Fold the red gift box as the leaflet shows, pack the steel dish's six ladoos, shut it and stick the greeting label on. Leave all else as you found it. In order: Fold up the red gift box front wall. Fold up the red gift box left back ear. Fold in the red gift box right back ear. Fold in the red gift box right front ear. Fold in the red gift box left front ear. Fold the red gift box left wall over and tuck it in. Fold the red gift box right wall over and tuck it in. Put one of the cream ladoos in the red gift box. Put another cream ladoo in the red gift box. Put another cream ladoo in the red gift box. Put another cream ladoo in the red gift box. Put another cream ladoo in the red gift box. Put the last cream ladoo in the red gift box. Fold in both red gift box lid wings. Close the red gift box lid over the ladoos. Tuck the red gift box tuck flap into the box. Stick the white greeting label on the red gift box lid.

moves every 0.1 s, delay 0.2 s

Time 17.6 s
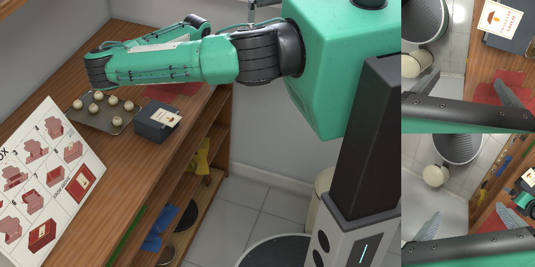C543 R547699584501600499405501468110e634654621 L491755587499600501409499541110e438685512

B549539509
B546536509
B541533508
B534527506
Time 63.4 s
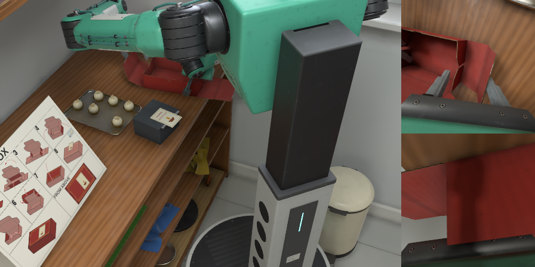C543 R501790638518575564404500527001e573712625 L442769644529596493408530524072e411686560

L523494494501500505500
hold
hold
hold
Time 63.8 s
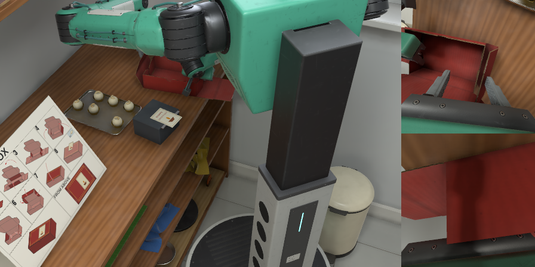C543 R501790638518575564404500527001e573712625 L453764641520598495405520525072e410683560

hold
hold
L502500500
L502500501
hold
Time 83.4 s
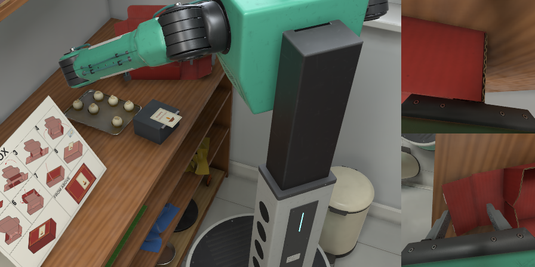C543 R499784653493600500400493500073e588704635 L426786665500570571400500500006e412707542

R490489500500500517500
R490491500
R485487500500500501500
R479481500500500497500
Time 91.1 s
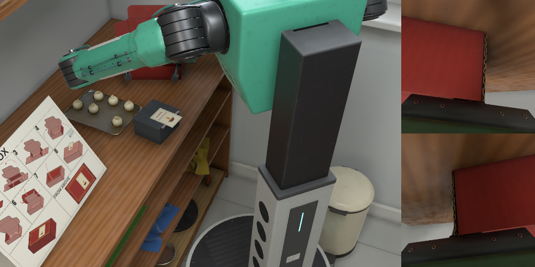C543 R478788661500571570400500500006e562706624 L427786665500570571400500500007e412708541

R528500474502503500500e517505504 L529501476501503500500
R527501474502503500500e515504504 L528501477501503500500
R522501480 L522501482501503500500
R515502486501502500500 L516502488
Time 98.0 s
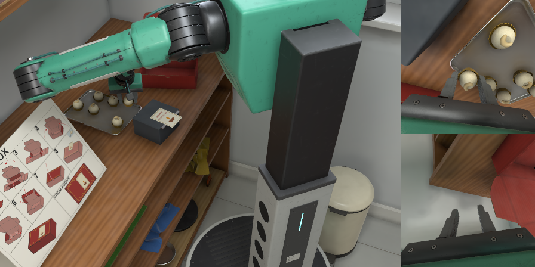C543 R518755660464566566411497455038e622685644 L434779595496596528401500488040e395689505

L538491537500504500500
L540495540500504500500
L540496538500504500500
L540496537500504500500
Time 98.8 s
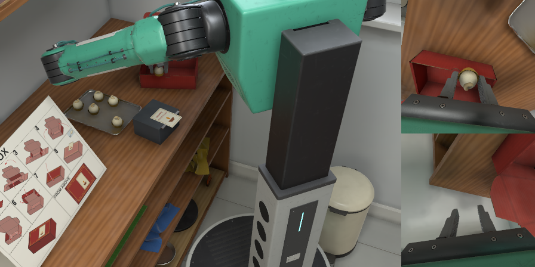C543 R518755660464566566411497455038e622685644 L462767623500596528400500498040e405699536

L535506535500503500500e530510538
L527519530501502500500e529513529
L518532523501502500500e526515520
L508540514
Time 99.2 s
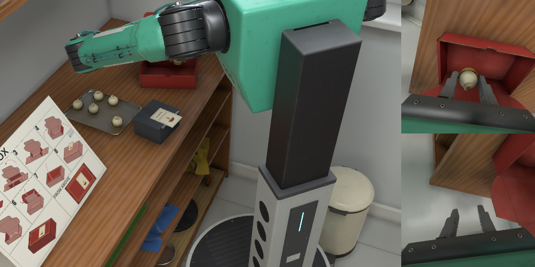C543 R519756660464566566411496455038e622685644 L478768640501596527400500504040e417703555

L501537507
L499531502
L499519500
L500508499
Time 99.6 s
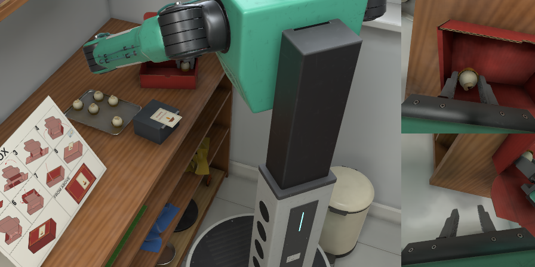C543 R519756660464566566411496455038e623685644 L483783647501596527400500506040e426710560

hold
hold
hold
hold
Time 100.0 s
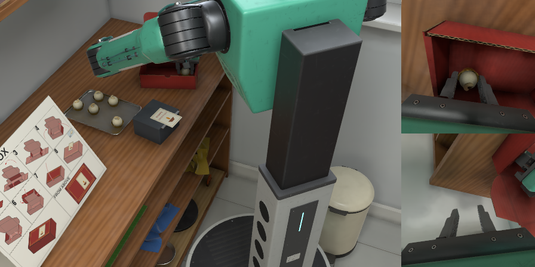C543 R519756660464566566411496455038e623685644 L483788648501596528400500505040e428712560

L498499499
hold
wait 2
L500485495500500500512
L500470490
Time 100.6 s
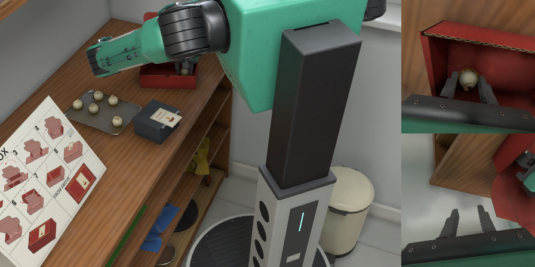C543 R519756660464566566411496455038e623685644 L482788648501596528400500505040e427712560

L497459485500499500500e481482495
L491458480500498500500
L478467475500496500500
L467482470499493500500
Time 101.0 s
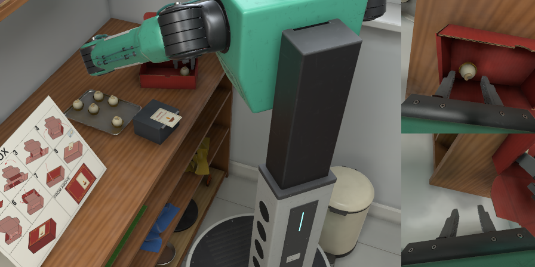C543 R519756660464566566411496455038e623685644 L482778644501596528400500505052e423708558

L459495469500492500500
L457501469500491500500
L457504469500491500500
L458503470500491500500e479488464
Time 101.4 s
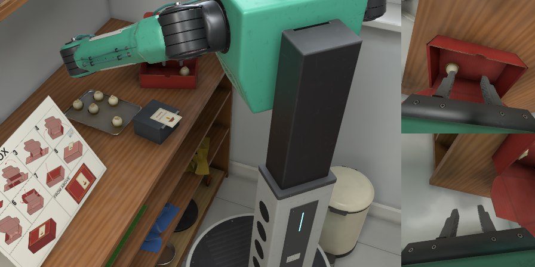C543 R519756660464566566411496455038e623685644 L469769633499596528400500496052e411702546

L457504469499491500500e481486464
L457503469500491500500e483485464
L458503469500491500500
L457503469500491500500
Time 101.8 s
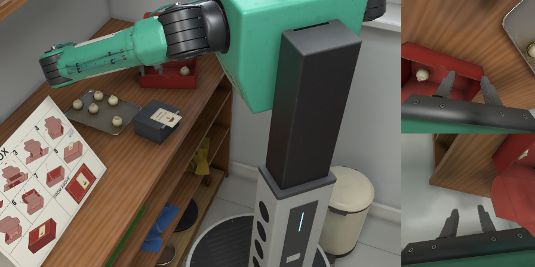C543 R518755660464566566411496455038e623685644 L451771620495596527401500483052e402698529

L458503470500492500500
L458503470500492500500
L463502473500492500500
L471502478500493501500
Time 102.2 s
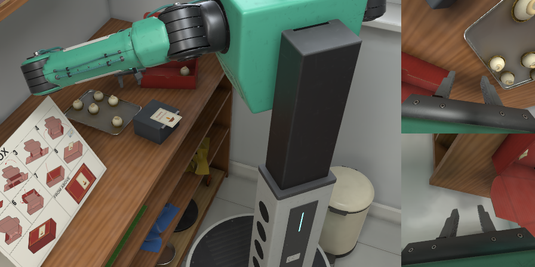C543 R518755660464566566411497455038e623685644 L432772607492596527404500471052e396691513

L484501488
hold
hold
hold
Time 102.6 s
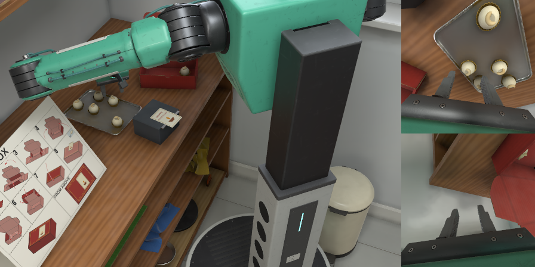C543 R518755660464566566411497455038e623685644 L419774598489596526408500462052e394686503

hold
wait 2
L502498499
hold
hold
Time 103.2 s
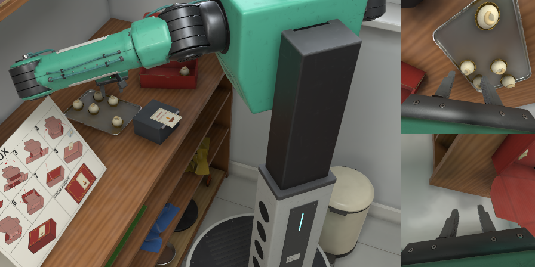C543 R518755660464566566411497455038e622685644 L419774598489596526408500462052e394686503

hold
L500508503
L499518505
L499522506
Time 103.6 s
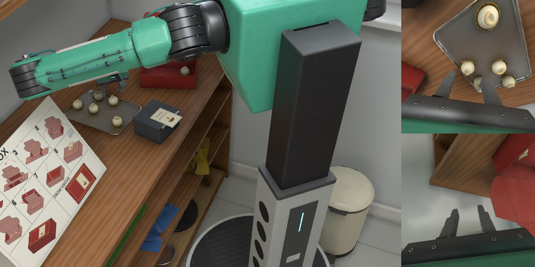C543 R518755660464566566411497455038e622685644 L419775599489596526408500462052e394687504

L499522505e504510512
L499520504500500500500
L500517504
L500511502
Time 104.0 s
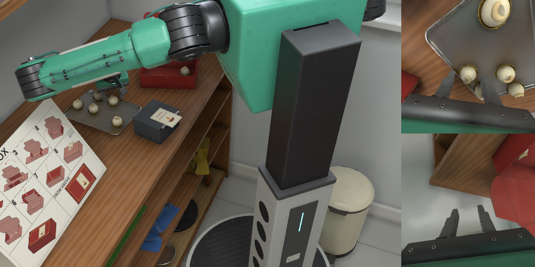C543 R518755660464566566411497455038e622685644 L418784601489596526408500462052e395690507

hold
hold
L501499499500500500497
L501499499500500500496
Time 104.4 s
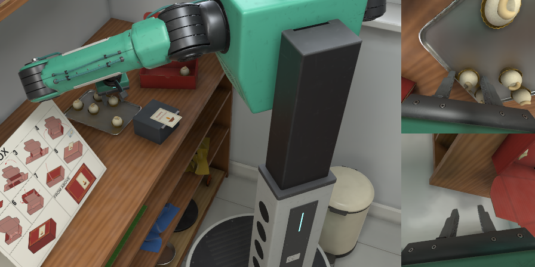C543 R518755660464566566411497455038e622685644 L418787602489596526407500462052e396693509

hold
L501499500500500500497
hold
L501498500500500501497
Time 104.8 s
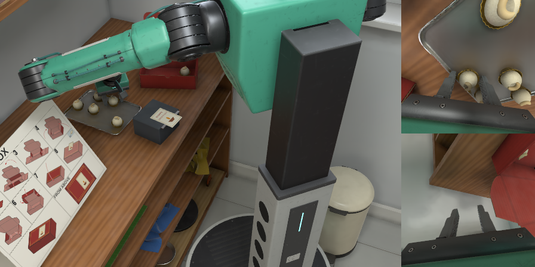C543 R518756660464566566411497455038e622685644 L418788602490596526407500462045e396693509

hold
L501499499500500500497
L501499499
hold
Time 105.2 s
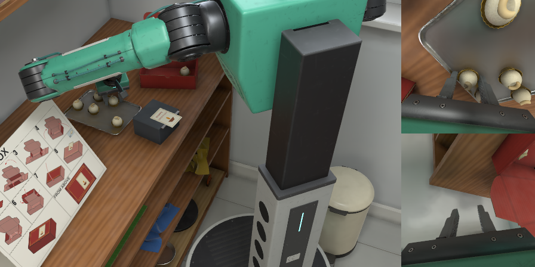C543 R518756660464566566411497455038e622685644 L418787602489596526407500462042e397693509

L501496499
L501483499
L502467501
L510457505500501500500
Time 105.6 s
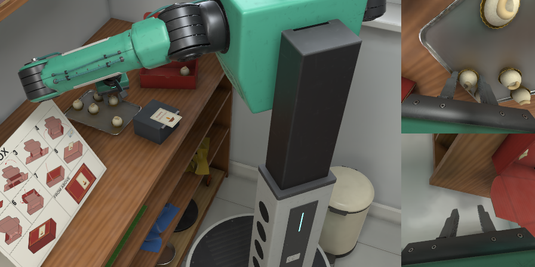C543 R518756660464566566411497455038e622685644 L418785602489596526407500462040e396692508

L521457510500503500500
L535471518500507500500
L545486525500509500500e507512533
L550495527500509500500e510515539
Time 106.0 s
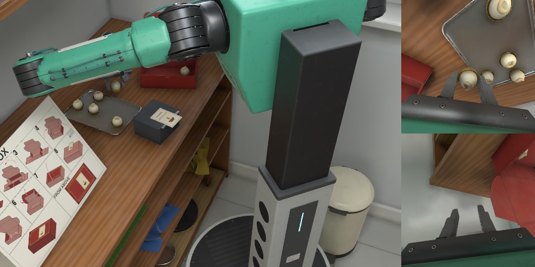C543 R518755660464566566411497455038e622685644 L424770605490596526406500465040e395688508

L551496527500509500500
L551497526500510500500
L551496526500510500500
L550496526500510500500
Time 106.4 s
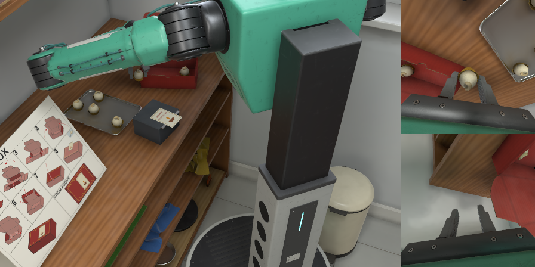C543 R518756660464566566411497455038e622685644 L444768617494596527402500478040e398694522

L550496527500510500500e522512542
L550497527500510500500e524509543
L549499525500509500500e526510540
L542511520501508500500e526513532
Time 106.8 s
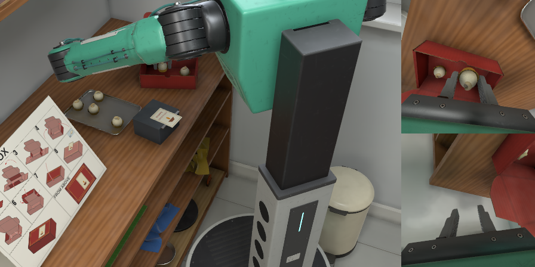C543 R518755660464566566411497455038e622685644 L466767628498596527400500493040e407700540

L534526512501506500500
L519537502500504500500
L506541496
L499535495
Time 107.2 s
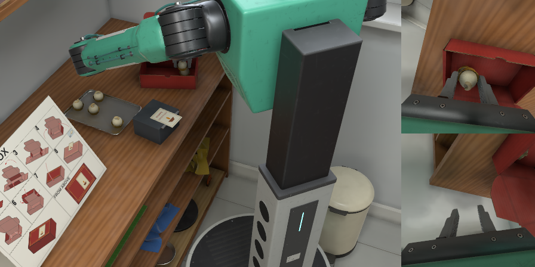C543 R519756660464566566411496455038e623685644 L483776636501596527400500504040e419708554

L500526496
L501513498
hold
hold
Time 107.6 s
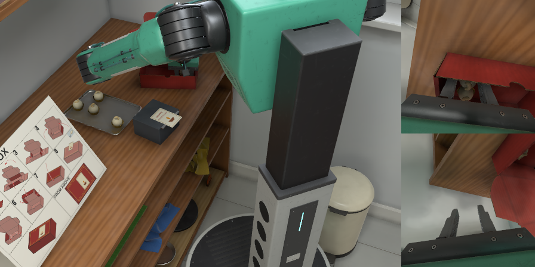C543 R518755660464566566411496455038e623685644 L483788635501596527400500504041e422712552

hold
L500484495500500500512
L498468490e487486498
L494456486e481480494
L486456482e478479488
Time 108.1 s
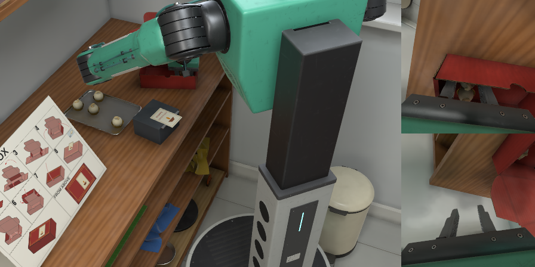C543 R519756660464566566411496455038e623685644 L482784634501596527400500504053e419710551

L471469481e474480478
L457486481e473481470
L449498482e475483466
L447502483e477483465
